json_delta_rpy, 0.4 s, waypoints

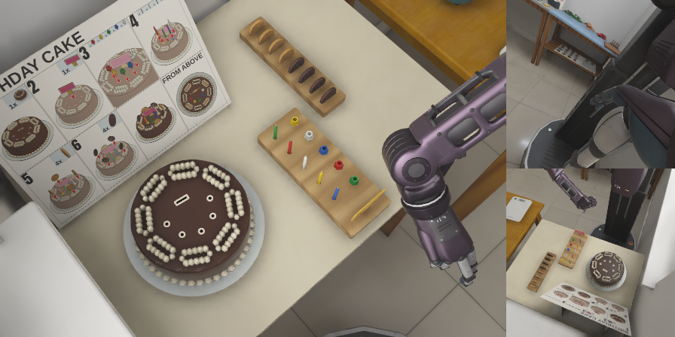R 233 -167 170, -12 -15 -98, -99 10 10, 81, tips 13 -11 103, 20 89 104, 5 90 105, -8 34 55, -18 32 50. Base. Camera 214 197 991, 33 -22 -92, -56 -83 -1

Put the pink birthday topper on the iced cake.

{"arm": {"position": {"x": -1.4, "y": -0.3, "z": -0.1}, "rotation": {"roll": 0.0, "pitch": -0.1, "yaw": 0.0}, "thumb": {"thumb_x": -0.2, "thumb_y": 0.2, "thumb_z": 0.1}, "ring": {"ring_x": -0.1, "ring_y": 0.1, "ring_z": -0.1}, "little": {"little_x": 0.2, "little_y": 0.0, "little_z": 0.4}}, "base": {"forward": 41.3, "left": -17.5, "turn_left": 4.2}}
